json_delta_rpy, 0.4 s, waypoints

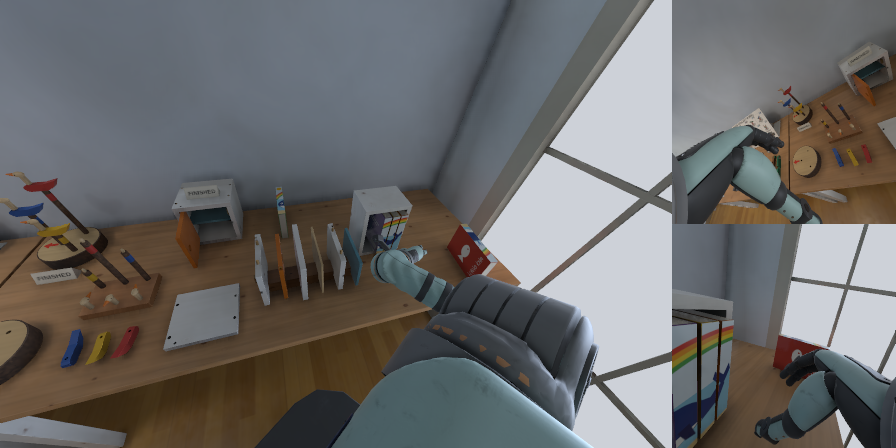R 241 -570 887, 40 -49 -78, -55 -80 22, 56, tips 13 5 104, 18 74 105, 3 73 106. L 484 283 1241, 0 0 -100, -100 0 0, 81, tips 13 10 103, 18 -89 104, 3 -90 105. Base. Head -45 40. Camera 90 -60 1431, 50 -54 -68, -70 -71 5

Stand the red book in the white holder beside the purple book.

{"right": {"position": {"x": -31.1, "y": -39.9, "z": 59.9}, "rotation": {"roll": -8.5, "pitch": 7.8, "yaw": -8.8}, "grip": 0.70, "thumb": {"thumb_x": 0.1, "thumb_y": -0.1, "thumb_z": 0.0}, "index": {"index_x": -0.1, "index_y": 0.9, "index_z": 0.4}, "middle": {"middle_x": 0.0, "middle_y": -0.5, "middle_z": 0.0}}, "left": {"position": {"x": -0.3, "y": -0.2, "z": 0.5}}}
